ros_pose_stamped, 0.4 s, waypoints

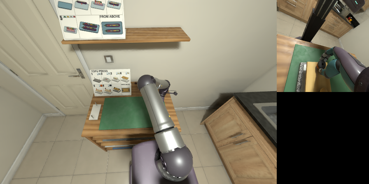R 481 -66 117, 0 0 -100, -89 47 0, 25, tips 9 26 124, 24 65 125, 7 67 125, -10 43 56, -22 42 51. Base. Camera 20 150 933, 63 -3 -77, -5 -100 0
pose: {position: {x: 0.4813, y: -0.0660, z: 0.1173}, orientation: {x: 0.517, y: -0.856, z: 0.000, w: 0.002}}
gripper: {position: 0.0253}
thumb: {thumb_x: 0.0087, thumb_y: 0.0256, thumb_z: 0.1239}
index: {index_x: 0.0237, index_y: 0.0652, index_z: 0.1250}
middle: {middle_x: 0.0067, middle_y: 0.0666, middle_z: 0.1255}
ring: {ring_x: -0.0101, ring_y: 0.0426, ring_z: 0.0559}
little: {little_x: -0.0219, little_y: 0.0416, little_z: 0.0510}
base: {forward: 0.0000, left: 0.0000, turn_left: 0.000}

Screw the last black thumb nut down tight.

pose: {position: {x: 0.4810, y: -0.0657, z: 0.1172}, orientation: {x: 0.514, y: -0.858, z: 0.001, w: 0.000}}
gripper: {position: 0.0306}
thumb: {thumb_x: 0.0088, thumb_y: 0.0224, thumb_z: 0.1239}
index: {index_x: 0.0240, index_y: 0.0689, index_z: 0.1248}
middle: {middle_x: 0.0067, middle_y: 0.0702, middle_z: 0.1254}
ring: {ring_x: -0.0097, ring_y: 0.0414, ring_z: 0.0567}
little: {little_x: -0.0215, little_y: 0.0416, little_z: 0.0510}
base: {forward: -0.0003, left: 0.0001, turn_left: 0.000}
